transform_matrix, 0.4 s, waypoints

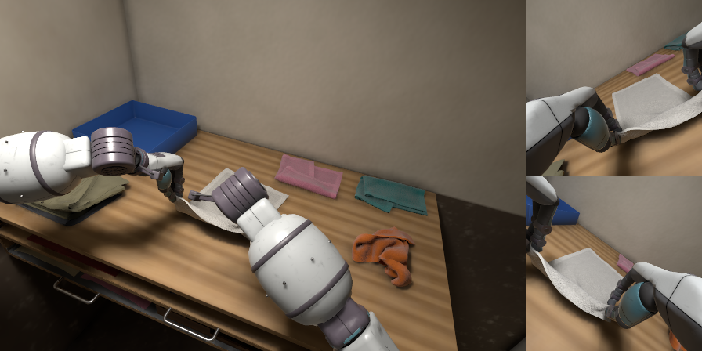R 674 -40 102, 12 1 -99, 99 8 12, 0, tips 28 50 152, 31 71 155, 6 54 150. L 676 186 111, 12 -6 -99, -99 -1 -12, 0, tips 21 -48 154, 31 -64 155, 5 -60 154. Base. Camera 118 -246 683, 77 25 -58, 36 -93 9
right matrix: -0.077 0.990 0.119 0.674 0.997 0.076 0.007 -0.040 -0.002 0.119 -0.993 0.102; gripper: 0.000; thumb: 0.028 0.050 0.152; index: 0.031 0.071 0.155; middle: 0.006 0.054 0.150
left matrix: 0.003 -0.992 0.122 0.676 -0.998 -0.011 -0.064 0.186 0.065 -0.122 -0.990 0.111; gripper: 0.000; thumb: 0.021 -0.048 0.154; index: 0.031 -0.064 0.155; middle: 0.005 -0.060 0.154
base: 0.000 0.000 0.000

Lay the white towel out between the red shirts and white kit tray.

right matrix: -0.077 0.994 0.073 0.662 0.997 0.076 0.009 -0.039 0.004 0.073 -0.997 0.090; thumb: 0.026 0.081 0.137; index: 0.029 0.048 0.145; middle: 0.007 0.052 0.148
left matrix: 0.006 -0.996 0.084 0.664 -0.998 -0.011 -0.062 0.186 0.062 -0.084 -0.995 0.101; thumb: 0.026 -0.086 0.137; index: 0.028 -0.037 0.143; middle: 0.007 -0.051 0.149
